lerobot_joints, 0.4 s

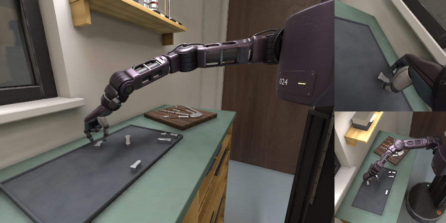R joints 88 15 -111 55 69 -45 56, 686 -76 41, 0 0 -100, 100 -1 0, 18, tips 13 18 105, 13 61 106, 5 36 62, -8 34 56, -17 33 50. Torso joints 629. Base. Camera 456 416 260, -1 -97 -26, -100 1 -2
{"j1.pos": 87.8, "j2.pos": 15.5, "j3.pos": -110.9, "j4.pos": 54.7, "j5.pos": 69.5, "j6.pos": -45.3, "j7.pos": 55.7, "grip.pos": 23, "thumb_x.pos": 12.8, "thumb_y.pos": 17.8, "thumb_z.pos": 104.6, "index_x.pos": 12.8, "index_y.pos": 61.0, "index_z.pos": 105.7, "middle_x.pos": 5.0, "middle_y.pos": 36.2, "middle_z.pos": 62.3, "ring_x.pos": -8.2, "ring_y.pos": 33.8, "ring_z.pos": 55.6, "little_x.pos": -17.3, "little_y.pos": 33.0, "little_z.pos": 49.9, "t1.pos": 629.1, "forward.pos": 0.0, "left.pos": 0.0, "turn_left.pos": 0.0}

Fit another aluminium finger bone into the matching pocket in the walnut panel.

{"j1.pos": 87.4, "j2.pos": 15.0, "j3.pos": -110.8, "j4.pos": 54.0, "j5.pos": 69.2, "j6.pos": -45.0, "j7.pos": 55.7, "grip.pos": 23, "thumb_x.pos": 12.6, "thumb_y.pos": 18.0, "thumb_z.pos": 104.6, "index_x.pos": 12.1, "index_y.pos": 60.9, "index_z.pos": 105.9, "middle_x.pos": 5.0, "middle_y.pos": 36.9, "middle_z.pos": 62.0, "ring_x.pos": -8.2, "ring_y.pos": 33.8, "ring_z.pos": 55.6, "little_x.pos": -17.6, "little_y.pos": 32.8, "little_z.pos": 50.4, "t1.pos": 629.1, "forward.pos": 0.1, "left.pos": 0.1, "turn_left.pos": 0.0}
